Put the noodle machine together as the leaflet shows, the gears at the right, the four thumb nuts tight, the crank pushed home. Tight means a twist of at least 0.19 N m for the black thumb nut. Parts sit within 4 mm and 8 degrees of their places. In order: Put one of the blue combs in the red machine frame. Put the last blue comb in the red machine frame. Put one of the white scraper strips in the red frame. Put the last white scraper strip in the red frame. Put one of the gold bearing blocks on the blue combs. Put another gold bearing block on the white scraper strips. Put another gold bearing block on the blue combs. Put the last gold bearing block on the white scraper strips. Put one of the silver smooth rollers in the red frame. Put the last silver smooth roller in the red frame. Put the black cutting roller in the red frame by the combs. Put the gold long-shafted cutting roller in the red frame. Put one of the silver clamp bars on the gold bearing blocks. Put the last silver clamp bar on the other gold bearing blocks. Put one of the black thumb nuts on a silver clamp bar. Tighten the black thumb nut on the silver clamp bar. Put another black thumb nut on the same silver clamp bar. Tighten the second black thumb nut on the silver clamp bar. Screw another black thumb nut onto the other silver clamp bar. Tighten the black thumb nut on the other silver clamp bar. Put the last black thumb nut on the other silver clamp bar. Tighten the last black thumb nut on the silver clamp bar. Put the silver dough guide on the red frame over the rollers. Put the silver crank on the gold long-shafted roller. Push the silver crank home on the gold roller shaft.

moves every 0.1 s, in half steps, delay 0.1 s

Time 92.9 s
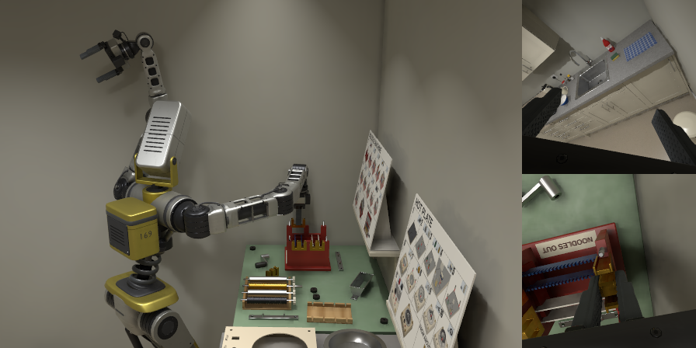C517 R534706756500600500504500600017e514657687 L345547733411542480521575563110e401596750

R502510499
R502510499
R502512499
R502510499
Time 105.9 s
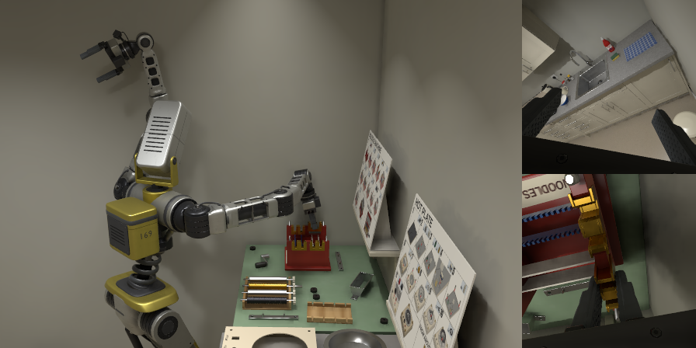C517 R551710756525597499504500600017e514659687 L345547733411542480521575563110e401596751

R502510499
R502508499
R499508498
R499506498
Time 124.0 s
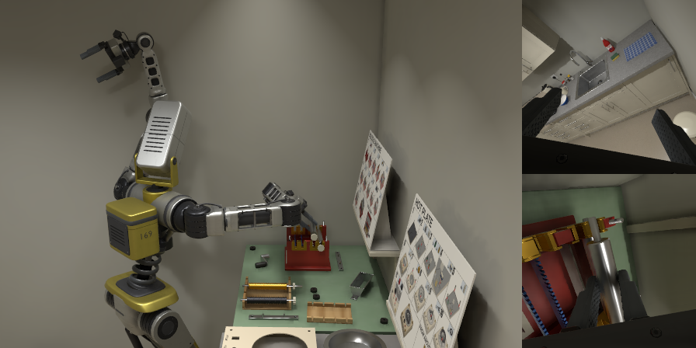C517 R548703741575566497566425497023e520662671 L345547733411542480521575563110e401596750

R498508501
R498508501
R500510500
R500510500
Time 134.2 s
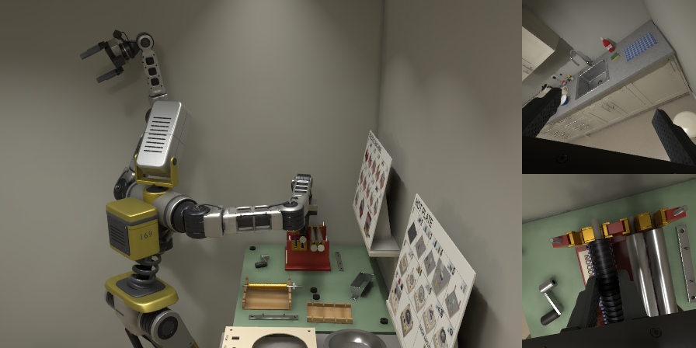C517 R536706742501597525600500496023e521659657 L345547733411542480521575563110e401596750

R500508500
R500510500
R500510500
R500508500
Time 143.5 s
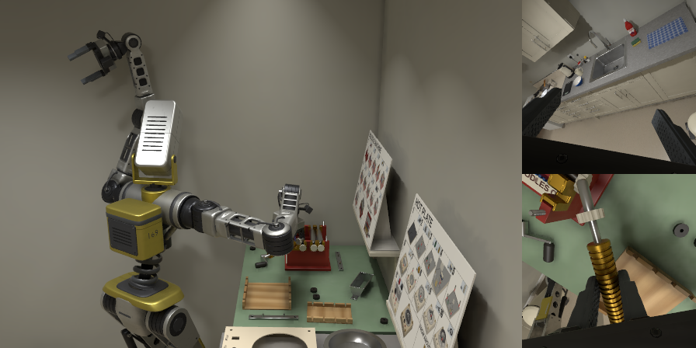C517 R518704692490599508576513436023e510662618 L337547721417542463508575566110e388596750

R500464516506430513500
R501470532504428514500
R500474542503428512500
R499474545503430512500
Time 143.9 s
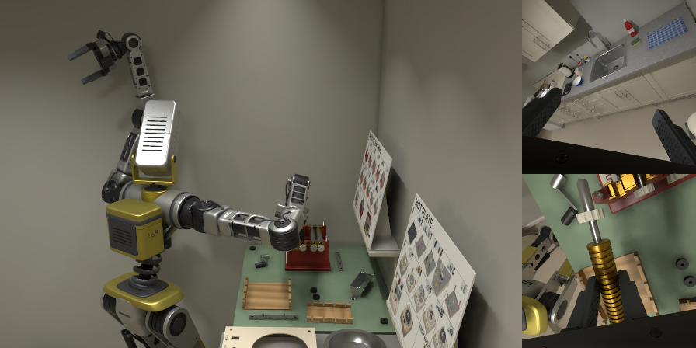C517 R518696697476597503596524486023e515661625 L337547721417542463508575566110e388596750

R499474545501430513500e535488581
R502474546498430513500e532484588
R504476545496430512500e525476588
R503478540495434510500e514456578
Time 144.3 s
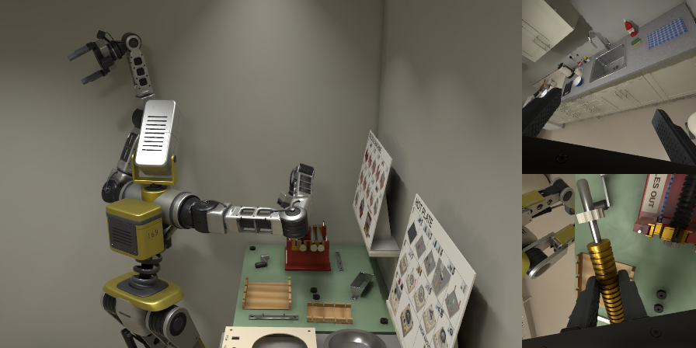C517 R518691707469594487587534537023e523658643 L337547721417542463508575566110e389596750

R503478536494438509500e504436568
R505482527492436507500e495428566
R507488524492432507500e490432565
R509492518491430508500e485442560
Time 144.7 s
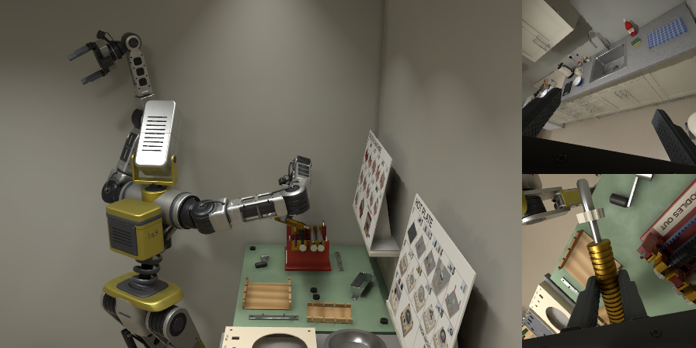C517 R520687714474591467556542571023e525646659 L337547721417542463508575566110e388596750

R510496513489430505500e483452557
R512498512488428503500e482460551
R512498512488428503500e483468545
R513500513488430500500e486478539
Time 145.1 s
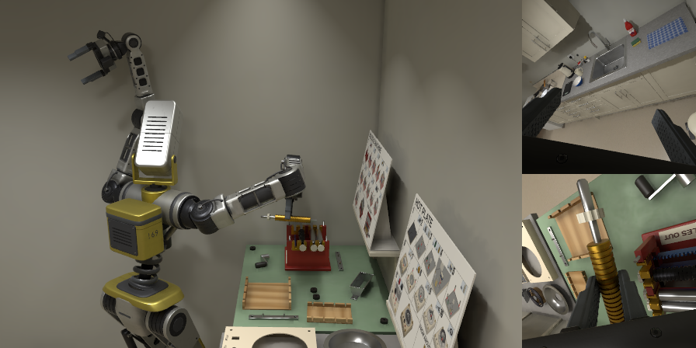C517 R522686717494586449510551585023e521635672 L337547721417542463508575566110e388596750

R514500515487430498500e488484531
R514500515488430496500e491490524
R513502518487430494500e493492516
R512510521489430493500e494494513
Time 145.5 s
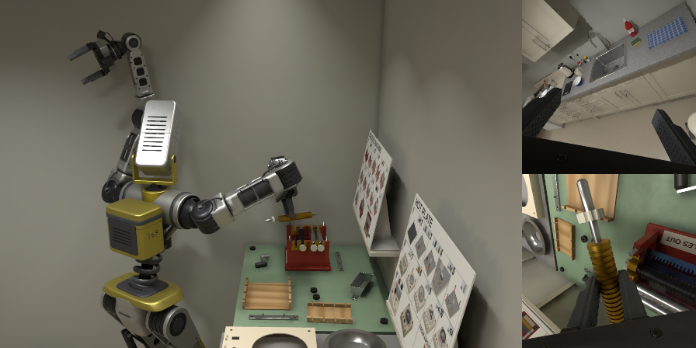C517 R525686721525580446467560573023e519631679 L337547721417542463508575566110e388596750

R513518525490430492500e497496507
R513526525492430491500e500500500
R512532528492430491500
R510534529494432490500
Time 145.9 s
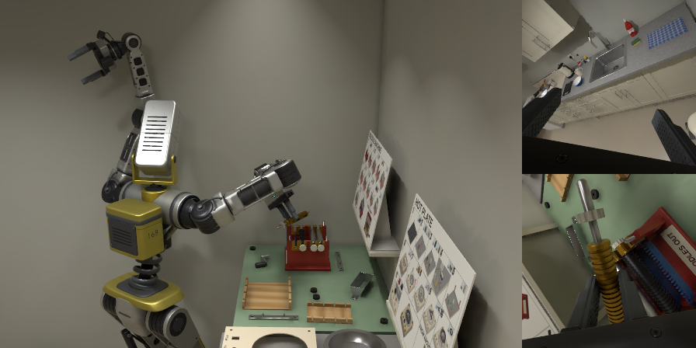C517 R528691726556574462439568541023e518631681 L337547721417542463508575566110e388596750

R509534530497434488500
R506534525498444489500
R504534519499458491500
R503526512500474496500
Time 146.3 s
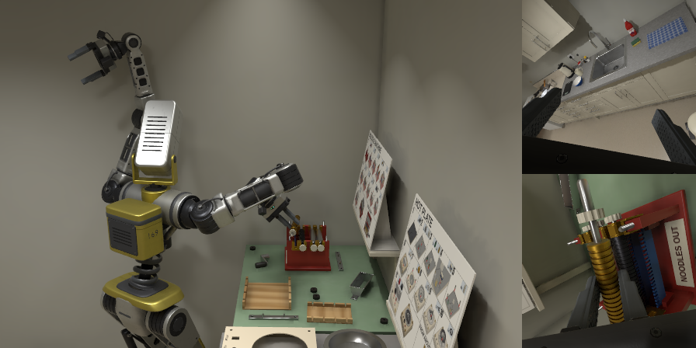C517 R530699732573567491433574508023e519633678 L337547721417542463508575566110e388596750

R500518504501490497500
R498508501502498499500
R498502501
R500498500500500500500
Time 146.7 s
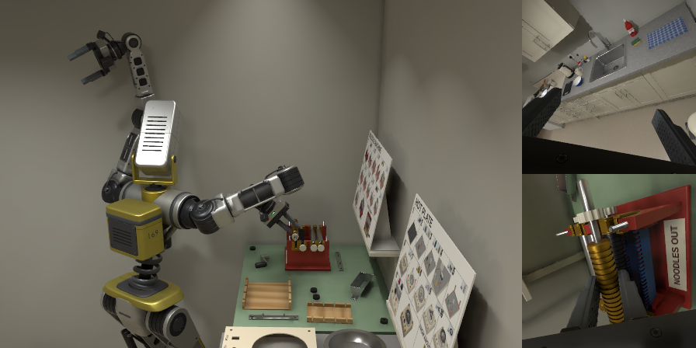C517 R530703733575566497434575503023e520635678 L337547721417542463508575566110e388596750

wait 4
R500500500
R501504502
R503508501
R500508500
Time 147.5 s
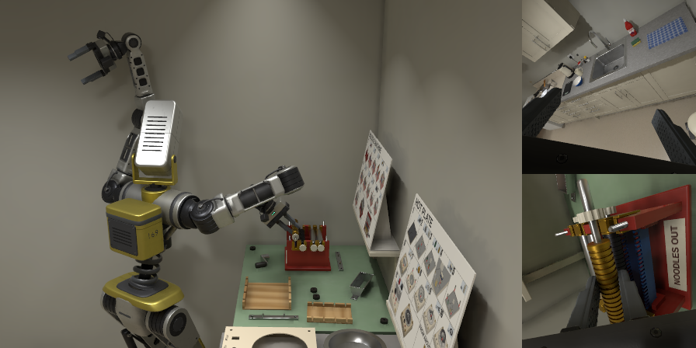C517 R531704733575566497434575503023e520635678 L337547721417542463508575566110e388596750

R500508500
R500510500
R500510500
R498510501
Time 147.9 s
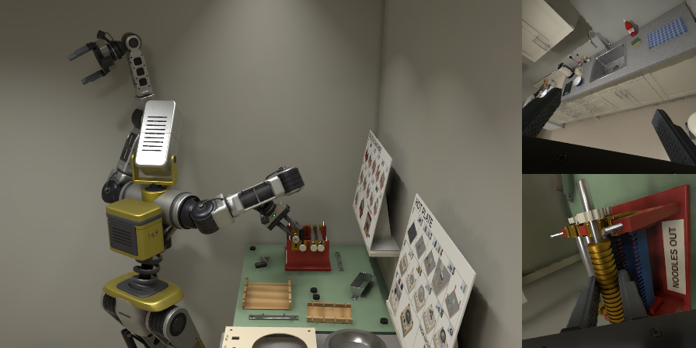C517 R531706733575566497434575503023e521636679 L337547721417542463508575566110e388596750

R498508501e505518501
R498508501e508522498
R500510500
R500510500
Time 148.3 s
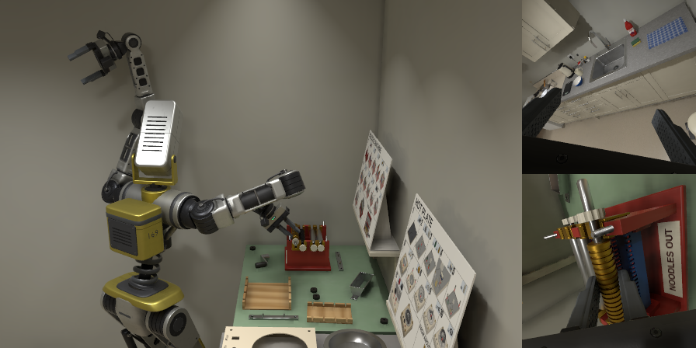C517 R531708734575566497434575503023e522640679 L337547721417542463508575566110e388596750

R499510498
R500510500
R500510500
R500510500
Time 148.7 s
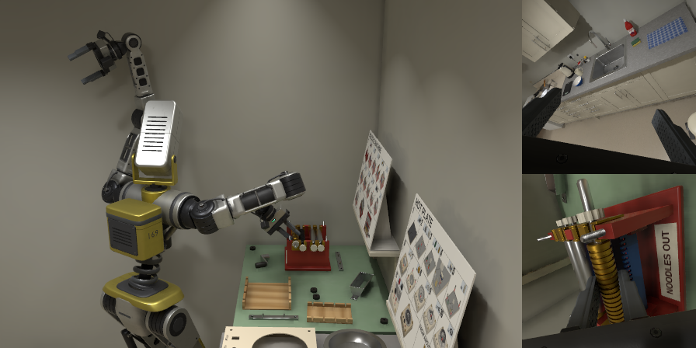C517 R531711733575566497434575502023e522641680 L337547721417542463508575566110e388596750

R500508500
R500508500
R500506500
R500504500
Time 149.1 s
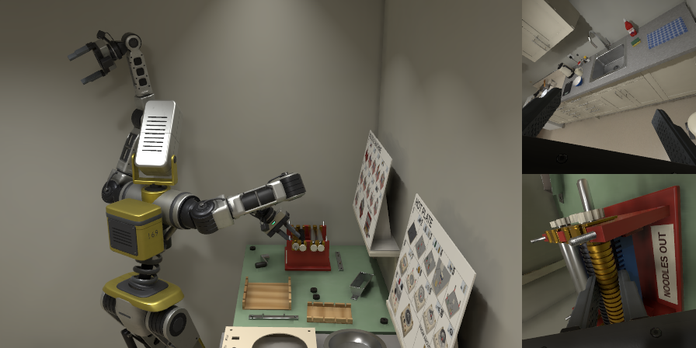C517 R531713734575566497434575502023e522642681 L337547721417542463508575566110e388596750

hold
hold
R500500500500500500515
R500500500500500500508
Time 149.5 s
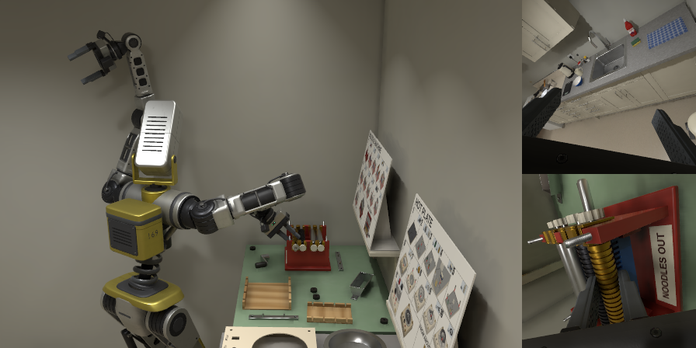C517 R531714734575566497434575502023e522642681 L337547721417542463508575566110e388596750

hold
hold
hold
R497498499
R492494498
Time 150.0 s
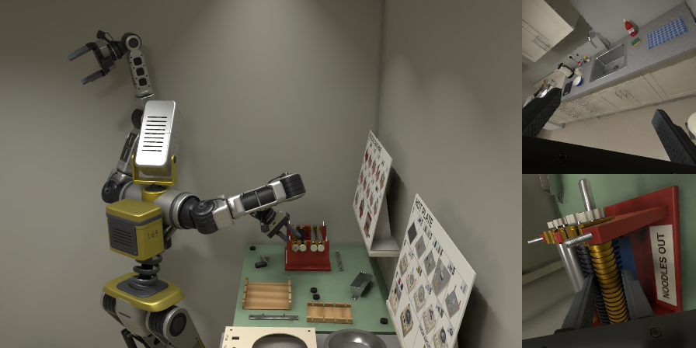C517 R531714734575566497434575502031e522642681 L337547721417542463508575566110e388596750

R486482499500504500500
R483468499500510504508
R490456495502520511500
R504450491504532519511
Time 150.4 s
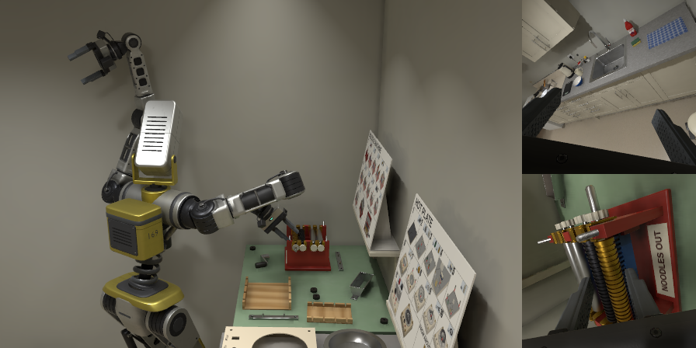C517 R528709733573568494432573507039e522640681 L337547721417542463508575566110e388596750

R526454489507544524500
R547462488511554526510
R560476492517558527500
R570490495518558526510
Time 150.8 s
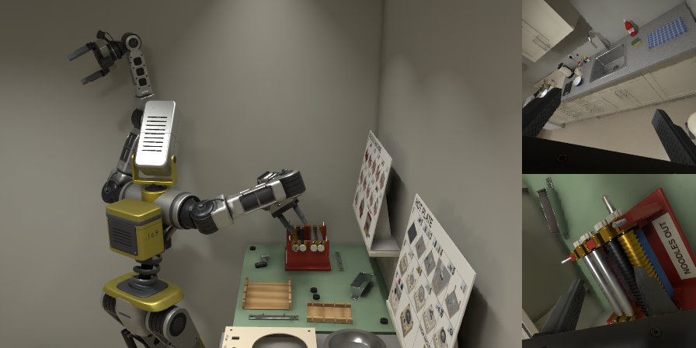C517 R535699731553581476428558537060e522638676 L337547721417542463508575566110e388596750

R575498497522558524500
R576498498524558520510
R575504501526558517500
R575514504529558513510
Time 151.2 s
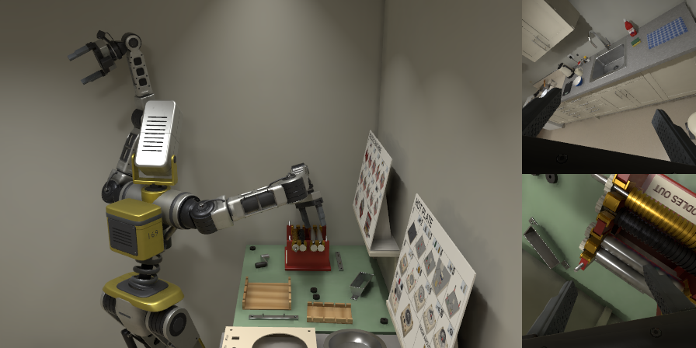C517 R551698730525593474445536575080e523642673 L337547721417542463508575566110e388596750

R569538505530558510500
R562562509530556507507e506530506
R555576509529552501500
R546578510525546499500
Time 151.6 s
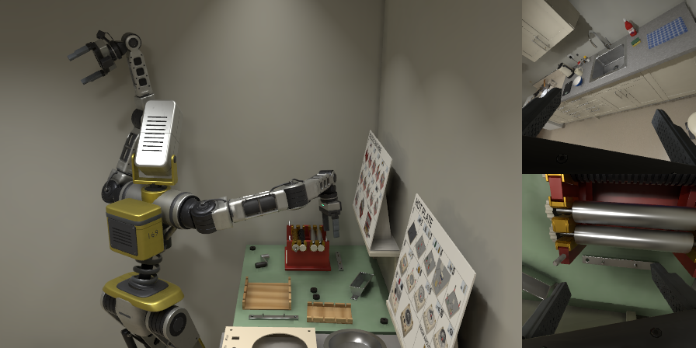C517 R566709731509599488482513597097e525648675 L337547721417542463508575566110e388596750

R533564508520534498500
R520542506512520497500
R509522504506510499500
R503508501502504499503
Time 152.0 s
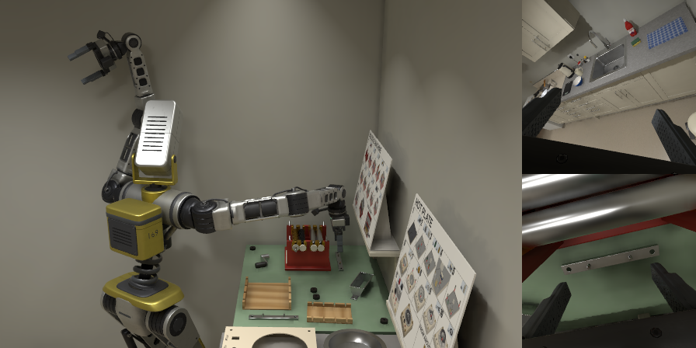C517 R572721732508600499504501600097e526655675 L337547721417542463508575566110e388596750

hold
hold
hold
hold
R500508500500498500496
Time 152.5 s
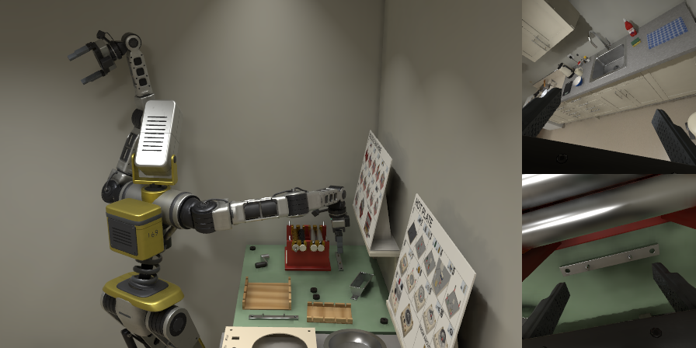C517 R572721733509600499505500600100e526655675 L337547721417542463508575566110e388596750

R500518500500498500487
R500532500
R502542499500498500500
R502544499
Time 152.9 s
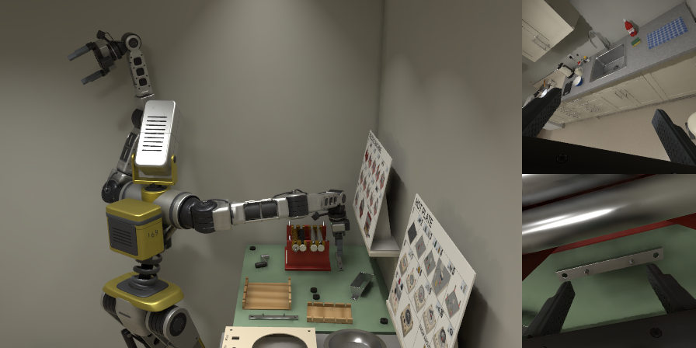C517 R572726733509600499504500600087e526657675 L337547721417542463508575566110e388596750

R502542499
R503530501
R503518501500500500497
R500508500
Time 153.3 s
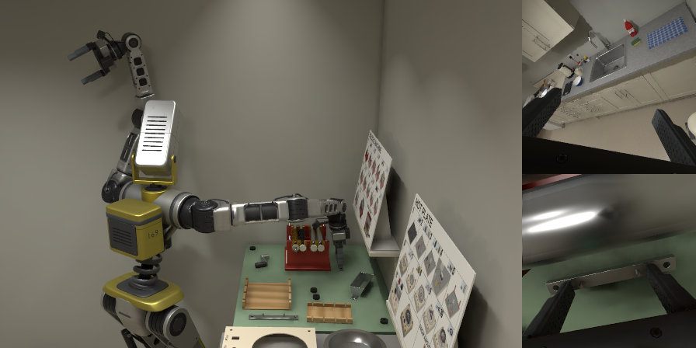C517 R573734733509600499503500600087e526661677 L337547721417542463508575566110e388596750

hold
R500500500500500500460
R500500500500500500460
R500500500500500500490
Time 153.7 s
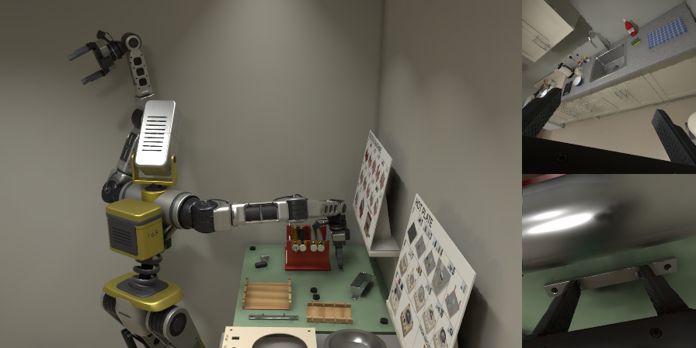C517 R573735732509600499503500600073e526661677 L337547721417542463508575566110e388596750

R500500500500500500490
R500500500500500500490
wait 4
R500494500
R500484500
R500464500
R496444500
R490422503
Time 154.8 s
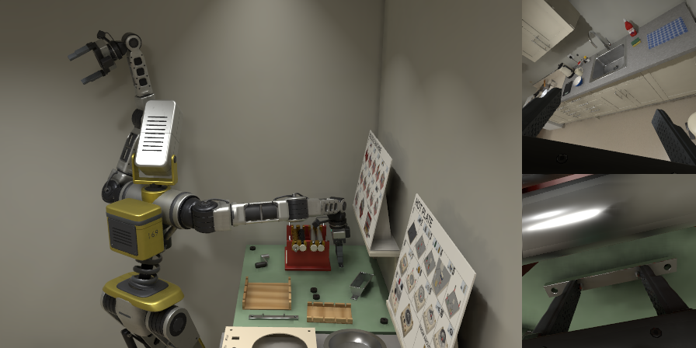C517 R573731732509600499504500600073e526660676 L337547721417542463508575566110e388596750

R487406506
R479398508e494454487
R472398512e492454491
R463400516e493456500
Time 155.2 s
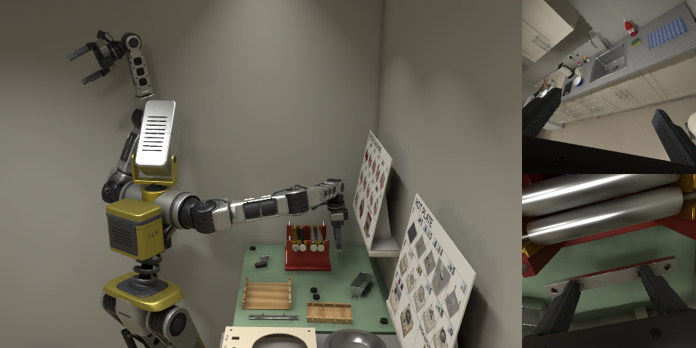C517 R570712733509600500504500600073e525651673 L337547721417542463508575566110e388596750

R454408521e490462499
R450426521e491468501
R449446517e493474500
R459468513
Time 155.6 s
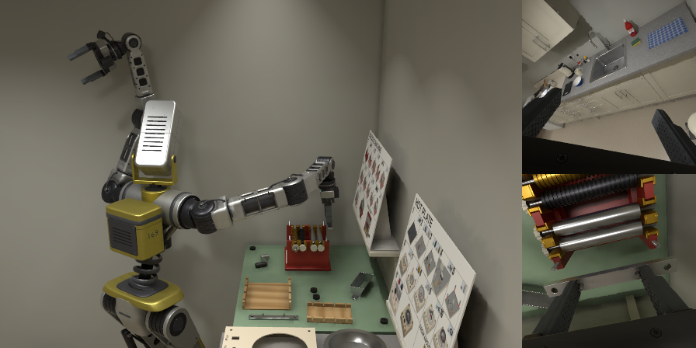C517 R560692738509600500504500600073e524643673 L337547721417542463508575566110e388596750

R473486509
R486496504
R496498500
hold
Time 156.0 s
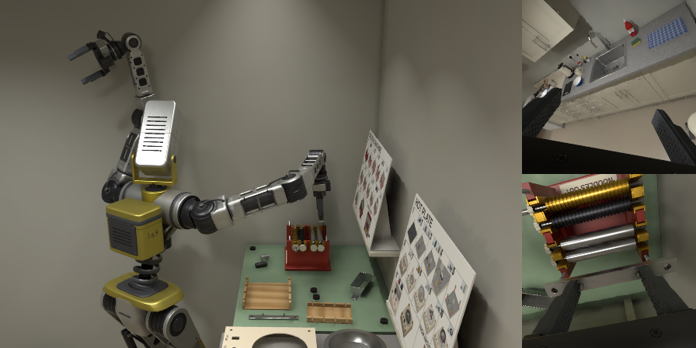C517 R554687740509600499504500600073e523640673 L337547721417542463508575566110e388596750

hold
B500500499
B500500490
B500500474
R501500497 B500500457
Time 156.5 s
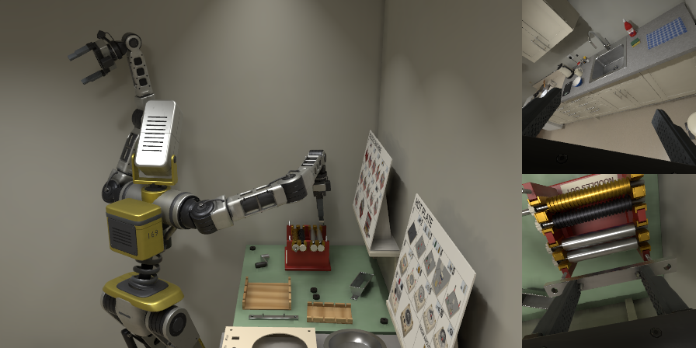C517 R554687738509600499505500600073e523640671 L337547722417542464509575566110e389596750

R502500496 B500500445
L502500499 B500500439
B500500439
B500500445
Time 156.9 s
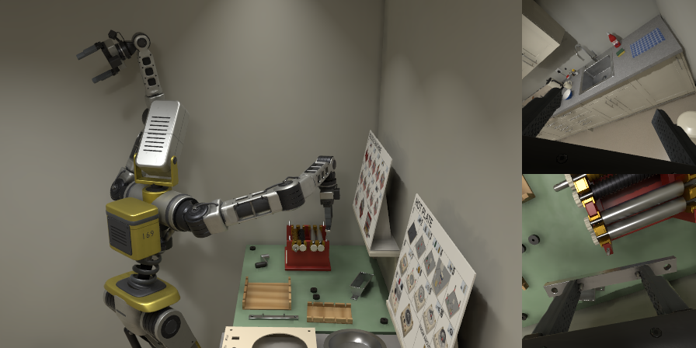C517 R561687712509600498521500598073e519641652 L344547731412542477519575564110e399596751

B500500457
B500500474
hold
R499498505
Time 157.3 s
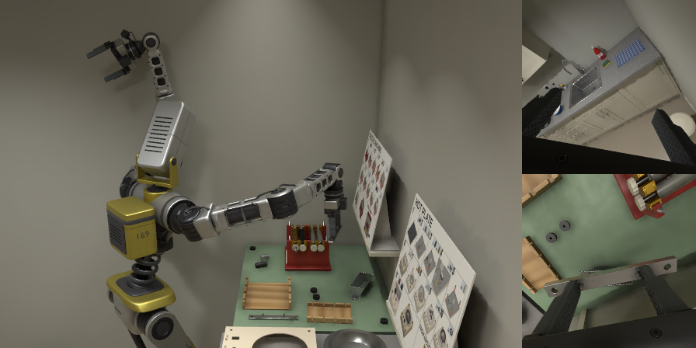C517 R563687690508600497534500594073e513641636 L350547738410542489527575561110e408596750

L498500501
hold
hold
hold
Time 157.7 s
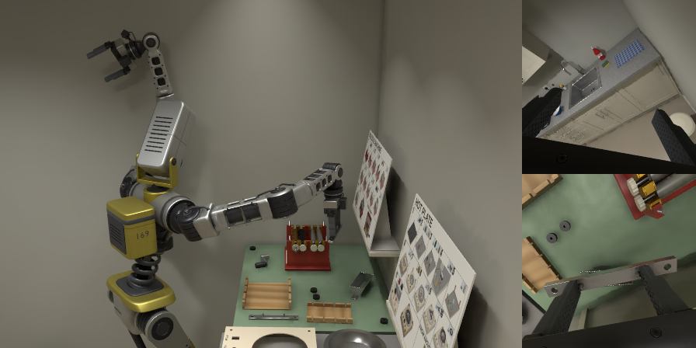C517 R562687691508600497533500594073e513640637 L350547738410542489527575561110e408596750

hold
R494500506500508500500
R488502514500518500500
R479504527500534500500
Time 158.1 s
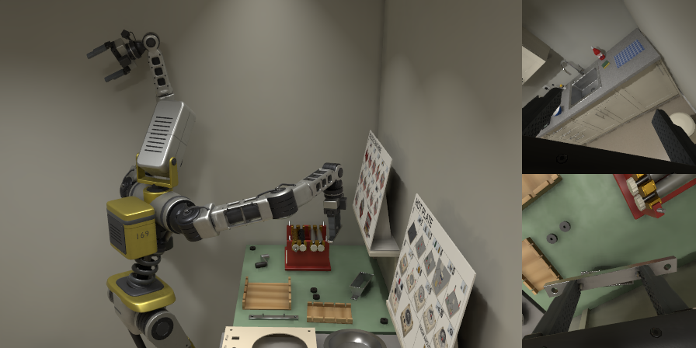C517 R562687692508600497536500593073e513640637 L350547738410542489527575561110e408596750

R471506536500548500500
R462508546500560500500
R458510551500570500500
R455510553500574500500
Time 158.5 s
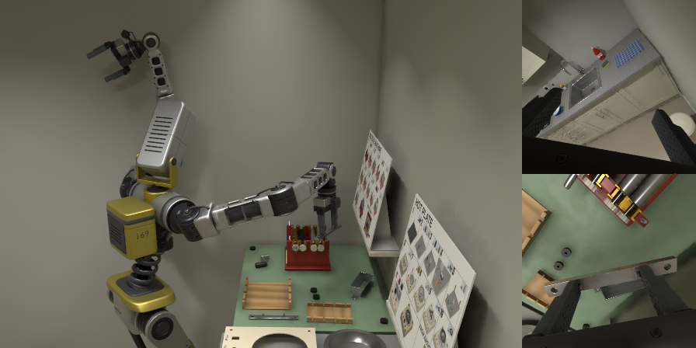C517 R556689699507600494566500575073e514640642 L350547738410542489527575561110e408596750

R455512553501572502500
R457514552501570502500e497488542
R459514548498568501500e497490542
R467514539498556501500e498498532
